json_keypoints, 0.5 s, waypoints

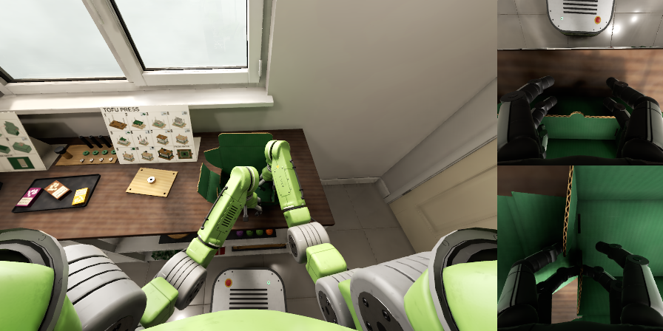R 514 -105 42, 0 0 -100, -3 100 0, 46, tips 19 -31 147, 18 31 147, -18 7 139, -18 -7 138. L 384 13 60, -1 0 -100, -2 100 0, 78, tips 19 47 147, 18 -47 146, -18 -46 147, -18 47 146. Base. Head 0 54. Camera 105 0 771, 59 0 -81, 0 -100 0
{"right": {"points": [513.3, -105.1, 162.2, 514.7, -137.7, 42.0, 512.7, -71.6, 42.3], "thumb": [18.6, -30.8, 146.7], "index": [18.4, 31.4, 146.6], "middle": [-18.4, 6.7, 139.1], "ring": [-18.4, -6.5, 138.2]}, "left": {"points": [384.2, 13.0, 179.8, 382.7, 61.8, 59.8, 384.4, -36.1, 59.9], "thumb": [18.5, 46.8, 146.5], "index": [18.4, -47.2, 146.3], "middle": [-18.4, -46.5, 146.5], "ring": [-18.4, 47.2, 146.5]}, "base": [0.0, 0.0, 0.000], "head": [-0.001, 0.943]}

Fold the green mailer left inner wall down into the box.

{"right": {"points": [513.6, -105.6, 158.9, 514.1, -138.2, 38.8, 512.0, -72.4, 39.0], "index": [18.4, 31.1, 146.5], "middle": [-18.4, -8.6, 130.8], "ring": [-18.4, 8.3, 131.0]}, "left": {"points": [401.2, 13.7, 178.6, 399.8, 62.7, 58.6, 401.6, -35.3, 58.6], "thumb": [18.5, 47.0, 146.5], "index": [18.4, -47.1, 146.1], "middle": [-18.4, -46.7, 146.5], "ring": [-18.4, 46.6, 146.2]}, "base": [0.0, -0.1, 0.000]}
